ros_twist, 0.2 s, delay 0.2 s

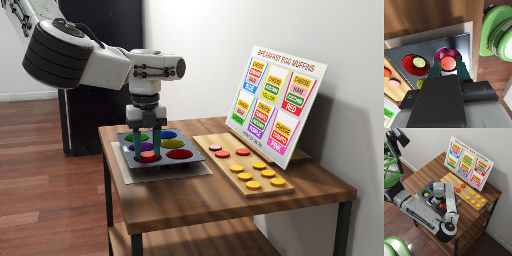R 599 -22 51, 0 0 -100, -96 -27 0, 38. Base. Camera 699 -1043 442, 1 95 -31, 100 -1 0

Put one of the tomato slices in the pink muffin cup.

twist: {linear: {x: 0.001, y: 0.000, z: -0.002}, angular: {x: 0.00, y: 0.00, z: 0.00}}
gripper: {position: 0.052}
cmd_vel: {linear: {x: 0.000, y: 0.000}, angular: {z: 0.00}}
